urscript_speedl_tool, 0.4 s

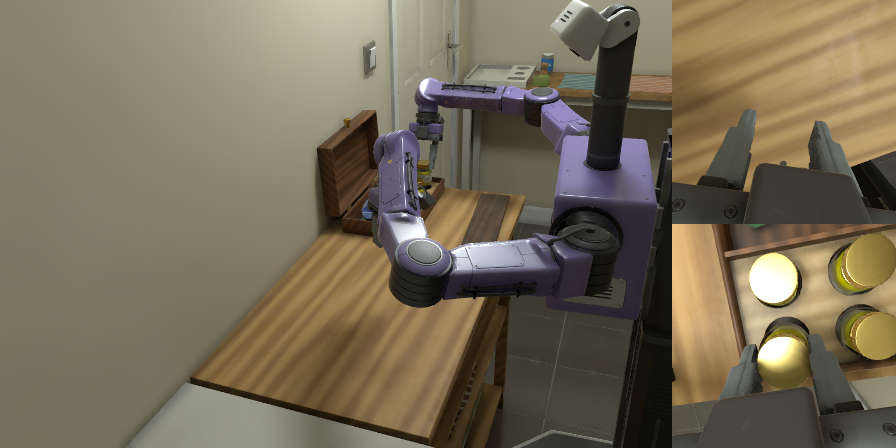R 214 742 1843, -13 94 -30, -92 0 39, 43. L 73 671 1263, -9 99 14, 84 0 54, 49. Base. Camera 1642, -3 45 89, 100 7 0

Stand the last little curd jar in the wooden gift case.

speedl(in_tool([-0.007, 0.000, 0.018, 0.00, 0.00, 0.00]), a=5) # right
rq_move(162) # right
speedl(in_tool([0.000, 0.000, 0.000, 0.00, 0.00, 0.00]), a=5) # left
rq_move(122) # left
set_base([0.000, 0.000, 0.000])
